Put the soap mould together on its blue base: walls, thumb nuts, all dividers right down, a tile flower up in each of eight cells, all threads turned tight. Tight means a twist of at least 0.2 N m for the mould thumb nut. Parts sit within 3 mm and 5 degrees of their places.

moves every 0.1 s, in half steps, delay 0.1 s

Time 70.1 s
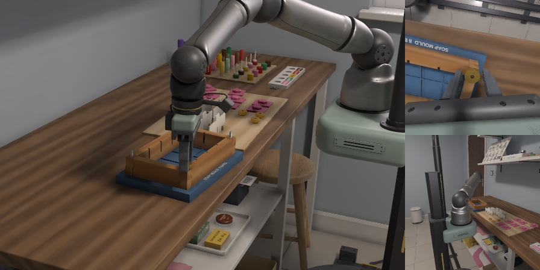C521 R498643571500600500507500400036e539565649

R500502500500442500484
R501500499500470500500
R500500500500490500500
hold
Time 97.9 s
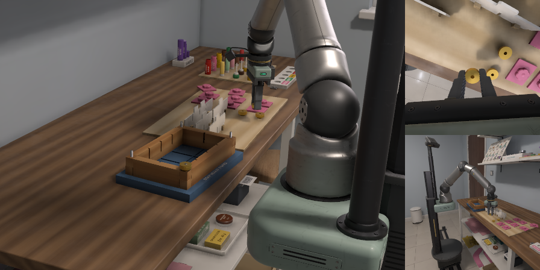C521 R546641693500600501484499599024e556536616

R454438437500458500500
R436468418499444499500
R430490409499436499500
R432500408499434501500
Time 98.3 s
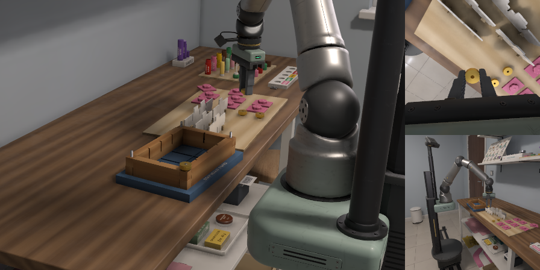C521 R533633676500600501446500584024e555524603

R430500406499434501500
R430500406500434500500
R430500406500436500500
R430500406499436499500
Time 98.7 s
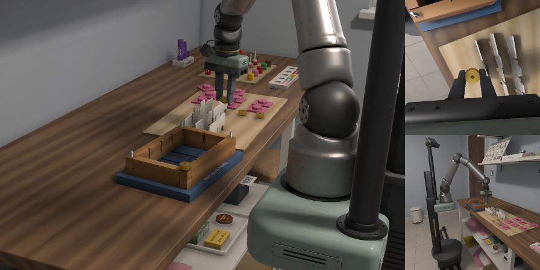C521 R517633655500600501412500547024e553518594

R429500408499434499500
R429500408499434501500
R432498408499436501500
R430500406500436500500
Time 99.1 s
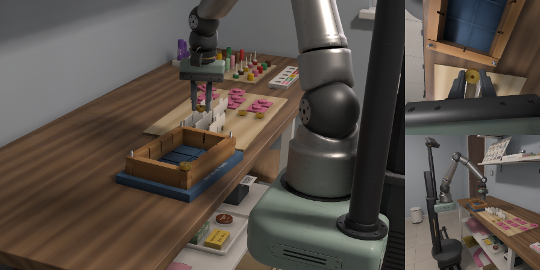C521 R500633632500600500400500491024e550514586

R429500405500434500500
R430500406499436501500
R430500409499436501500
R430500409500434500500
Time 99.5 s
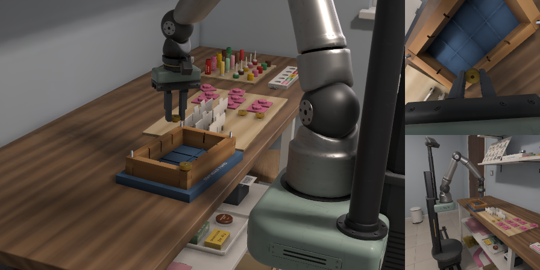C521 R486633613500600500414500449024e546514582

R430500406499436499500
R436500412499440499500
R441502423500446500500
R452506438499456501500
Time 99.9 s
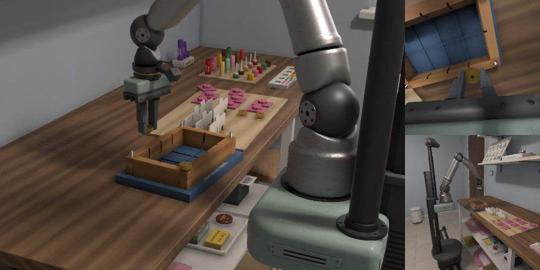C521 R471633594501600501446501416024e538515581

R464512454499468501500
R482520475499484501500
R495526491
R500518500500500500500
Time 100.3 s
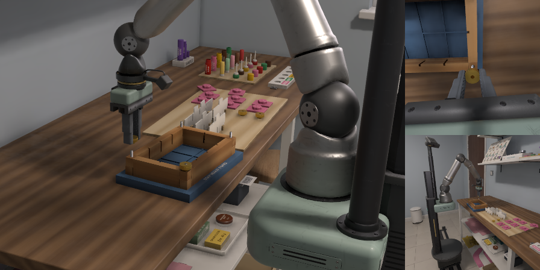C521 R466637588500600500460500408024e534518583

hold
hold
hold
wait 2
R500504500
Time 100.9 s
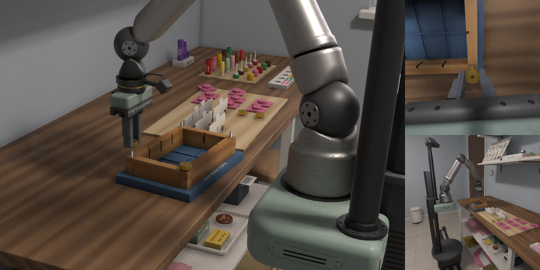C521 R466638588500600500460500408024e533518583

R499508499
R499510499
R500510500
R500510500
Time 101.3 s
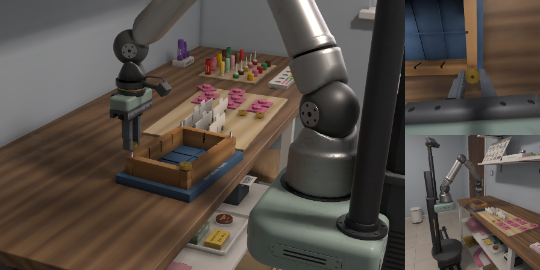C521 R466640587500600500460500408024e532519584

R500510500
R500510500
R500510500
R500508500
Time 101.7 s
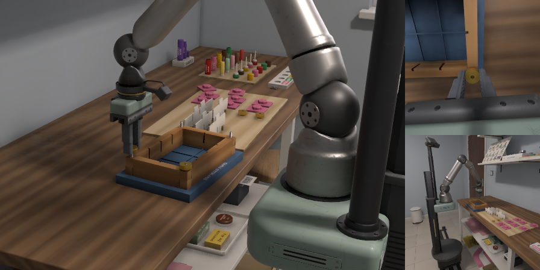C521 R466642587500600500460500408024e531520585

R500508500
hold
hold
R500502500500522500504
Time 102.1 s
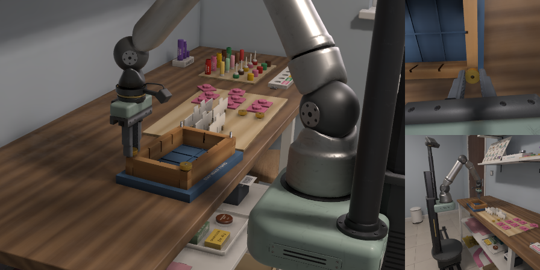C521 R466643587500600500460500408024e530521585

R500502500500550500500
R500502500500578500500
R500502500500602500500e486490459
R500502500500612500500
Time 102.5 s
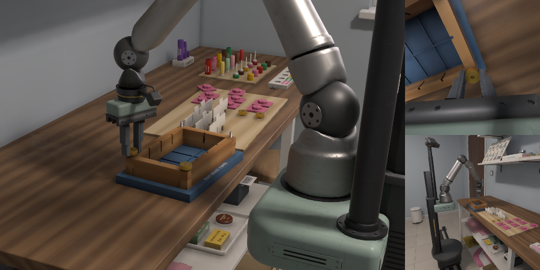C521 R466643587500600500417500444024e528519579

R500502500500614500500
R500502500500614500500
R500502500501614499500
R501502499500614500500
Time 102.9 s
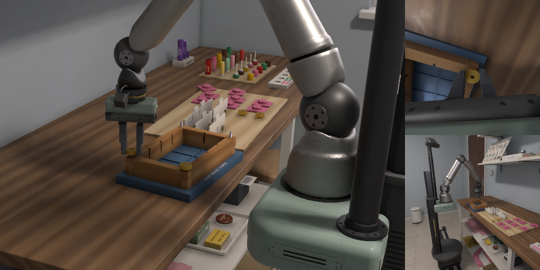C521 R466643587500600500404500528024e525518572

R503502500500614500500
R503502500500614500500
R503502500500614500500
R503502500499612499500
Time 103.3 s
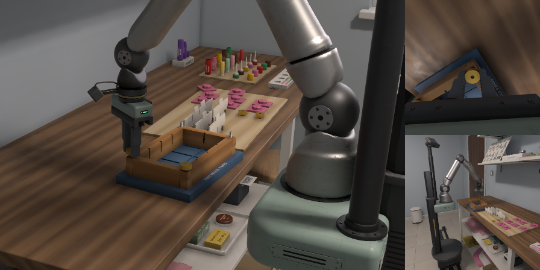C521 R466643587499600500460500592024e523517565

R503502500499614499500
R501502499500614500500
R501502499499612499500
R501502499499612499500
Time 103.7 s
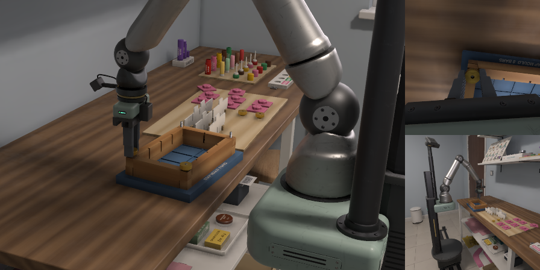C521 R466643587500600500545500589024e520517559

R501502499500614500500
R501502499500614500500
R501502499500614500500
R501502499500612500500
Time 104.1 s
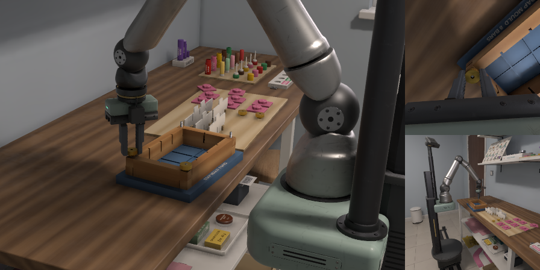C521 R466643588500600500597500522024e517518552

R501502499500612500500
R501502499500614500500
R501502499500614500500
R501502499500612500500
